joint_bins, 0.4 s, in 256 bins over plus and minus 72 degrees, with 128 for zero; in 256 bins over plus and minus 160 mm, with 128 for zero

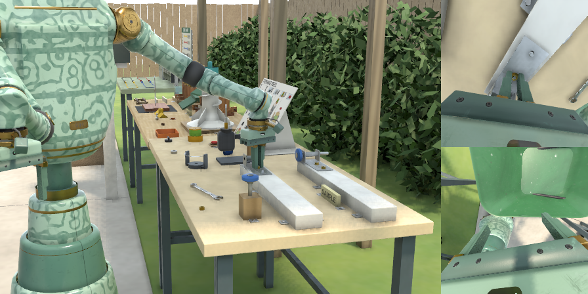R joints 34 -16 35 102 79 158 70, 429 -340 155, 0 0 -100, 0 -100 0, 110. L joints 15 57 -21 79 87 -94 -163, 385 515 58, -1 1 -100, -24 -97 -1, 12. Torso joints 427. Base. Camera 1473 -839 511, -66 71 -22, 73 68 0

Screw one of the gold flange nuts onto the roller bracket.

128 128 128 128 128 128 128 255 128 128 128 128 128 128 130 52 128 128 128 128
